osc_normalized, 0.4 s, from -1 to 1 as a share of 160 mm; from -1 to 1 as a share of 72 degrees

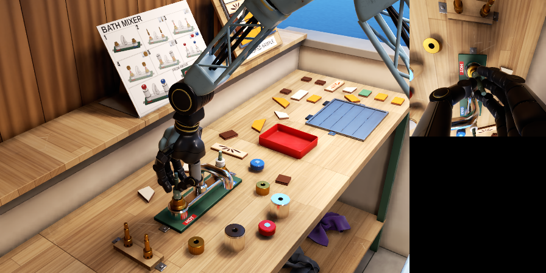R 756 39 124, 20 0 -98, 98 -2 20, 8, tips 0 -13 175, 30 7 176, 0 18 178, -30 2 176. Camera 111 793 820, 52 -70 -49, -81 -59 -2

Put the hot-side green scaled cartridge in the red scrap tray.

[0.000, 0.000, 0.084, 0.000, 0.000, 0.000, 1.00, 0.000, 0.000, 0.000, 0.000, 0.000, 0.000, 0.000, 0.000, 0.000, 0.000, 0.000, 0.000]
